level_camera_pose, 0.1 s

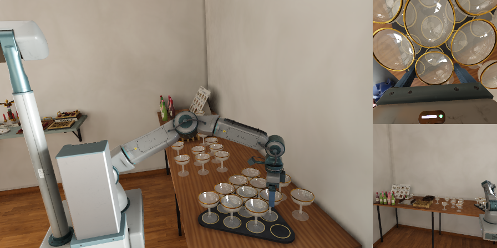R 313 618 862, -1 100 0, 33 0 94, 97. Base. Camera 729, -2 31 95, 100 6 0
R578654465499600500533500594097 B500500500

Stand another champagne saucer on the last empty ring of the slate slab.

R578654465499600500533500594105
